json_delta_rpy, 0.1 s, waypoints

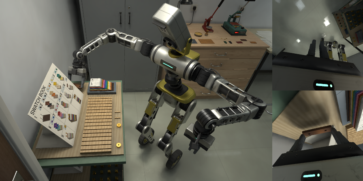R 493 -478 65, 40 24 -88, -48 88 2, 89. L 419 400 178, 0 0 -100, 1 -100 0, 14. Base. Camera 958 520 915, -56 -51 -65, -70 71 5

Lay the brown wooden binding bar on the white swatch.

{"right": {"position": {"x": -32.7, "y": 25.2, "z": 40.8}, "rotation": {"roll": -2.6, "pitch": 0.6, "yaw": -31.1}, "grip": 0.68}, "left": {"position": {"x": -0.3, "y": 0.0, "z": 0.5}, "rotation": {"roll": -0.1, "pitch": 0.0, "yaw": -0.5}}}
